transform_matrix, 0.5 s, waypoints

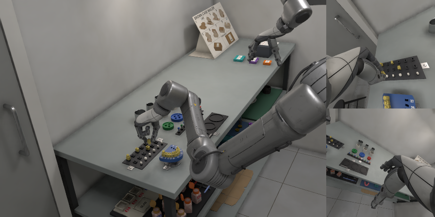R 515 -249 308, 0 0 -100, 100 0 0, 104, tips 9 -10 133, 25 112 135, 7 113 135, -11 113 131. L 723 215 98, 1 -1 -100, -80 -59 0, 2, tips 16 -37 134, 17 -63 135, 7 -48 70, -11 -45 62. Base. Camera -137 938 843, 64 -60 -48, -72 -69 -8
right matrix: 0.000 1.000 -0.002 0.515 1.000 0.000 0.000 -0.249 0.000 -0.002 -1.000 0.308; gripper: 0.104; thumb: 0.009 -0.010 0.133; index: 0.025 0.112 0.135; middle: 0.007 0.113 0.135; ring: -0.011 0.113 0.131
left matrix: 0.594 -0.804 0.007 0.723 -0.804 -0.594 -0.009 0.215 0.011 0.000 -1.000 0.098; gripper: 0.002; thumb: 0.016 -0.037 0.134; index: 0.017 -0.063 0.135; middle: 0.007 -0.048 0.070; ring: -0.011 -0.045 0.062
base: 0.000 0.000 0.000

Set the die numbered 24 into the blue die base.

right matrix: 0.000 1.000 -0.002 0.515 1.000 0.000 -0.001 -0.249 -0.001 -0.002 -1.000 0.308
left matrix: 0.880 -0.475 0.003 0.671 -0.475 -0.880 -0.002 0.171 0.004 0.000 -1.000 0.099; gripper: 0.000; thumb: 0.017 -0.045 0.132; index: 0.019 -0.055 0.133; ring: -0.011 -0.046 0.062
